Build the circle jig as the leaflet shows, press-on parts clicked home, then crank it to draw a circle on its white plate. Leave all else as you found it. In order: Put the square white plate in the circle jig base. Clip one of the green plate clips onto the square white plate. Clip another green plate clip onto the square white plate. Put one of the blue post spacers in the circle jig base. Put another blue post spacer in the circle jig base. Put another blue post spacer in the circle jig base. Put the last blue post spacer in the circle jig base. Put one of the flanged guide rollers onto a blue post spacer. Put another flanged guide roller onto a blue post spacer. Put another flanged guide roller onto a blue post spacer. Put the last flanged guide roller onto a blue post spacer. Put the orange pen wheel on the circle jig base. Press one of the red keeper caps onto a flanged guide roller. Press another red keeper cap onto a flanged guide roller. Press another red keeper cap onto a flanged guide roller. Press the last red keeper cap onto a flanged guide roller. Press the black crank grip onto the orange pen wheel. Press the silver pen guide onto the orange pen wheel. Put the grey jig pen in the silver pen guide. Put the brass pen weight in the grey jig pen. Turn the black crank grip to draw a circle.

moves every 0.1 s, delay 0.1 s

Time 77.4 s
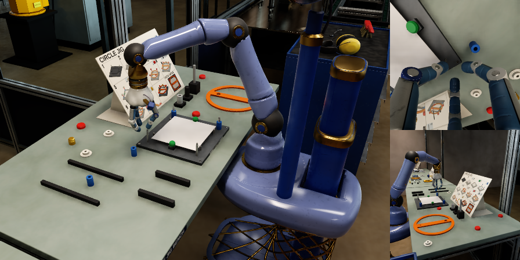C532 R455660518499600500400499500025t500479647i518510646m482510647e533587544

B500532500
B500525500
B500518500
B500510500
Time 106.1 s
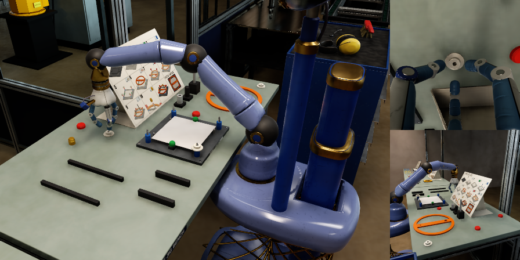C532 R420673544500600500453500588037t500474647i523513647m477513647e501608540

R500502500
R501510499
R501519500
R500520500
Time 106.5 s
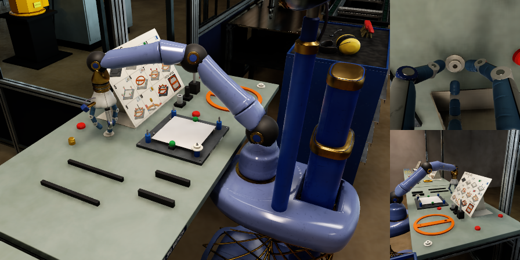C532 R420676544500600500453500588037t500474647i523513647m477513647e501608540

R500517500
R501509500
hold
Rt500506500i496497500m505497500
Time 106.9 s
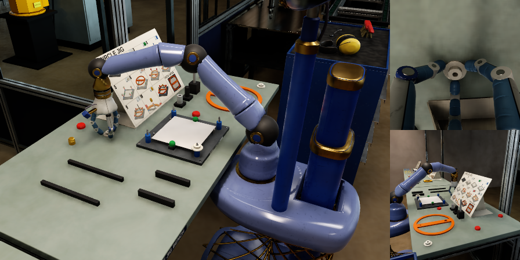C532 R420681544500600500453500588037t500474647i523513646m477513646e500609541

Rt500511500i491494500m509495500
Rt500505498i494496498m506497498
R500504501t500504497i494496497m506497497
Rt500507497i491495496m509495496
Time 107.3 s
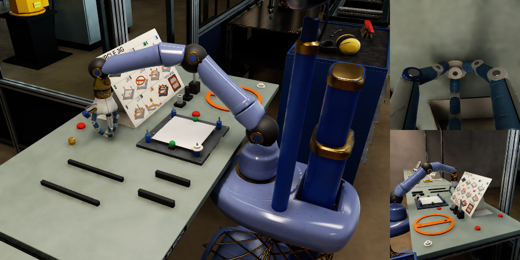C532 R420681544499600500453500588026t500481646i519511646m481511646e501609541

Rt500507499i490495497m510495497
Rt500508498i489494496m511494496
Rt500508497i488493495m512493495
Rt500509496i487493494m513493494
R502500499t500510496i486492493m514492493
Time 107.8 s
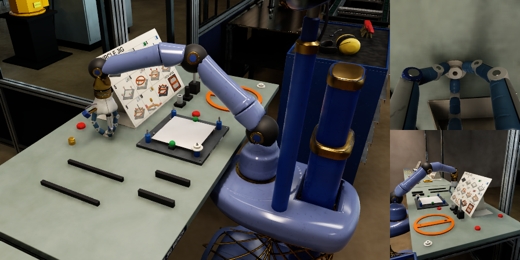C532 R420681544499600500453500588025t500482646i519511646m481511646e501609541

R505491497i484491493m515491493
R513484491t500511495i483491492m516490492
R523480483
R530480476t500513494i482490490m518490490
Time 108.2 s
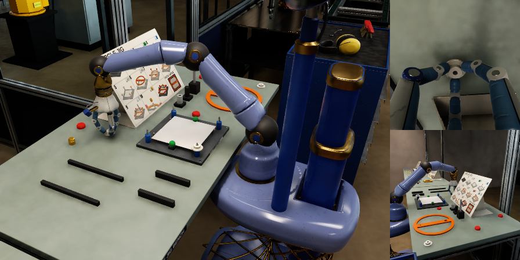C532 R423677542500600500453500588023t500482646i518510647m482510646e504605540

R535479472t500514494i481490490m519489490
R539477471t500514493i480489489m520489489e536472487
R540477471t500515493i479488488m521488488
R540480477t500516492i478488487m522487487
